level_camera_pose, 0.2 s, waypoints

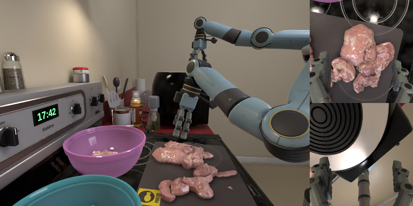R 261 -32 1032, 0 100 0, 76 0 65, 104. L 82 216 594, -29 96 3, 1 -2 100, 104. Camera 1235, 0 19 98, 100 -1 0
R565492508500600500576500565104 L521554399471596503501498600104

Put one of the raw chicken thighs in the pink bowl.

L516561399472596498500502600104
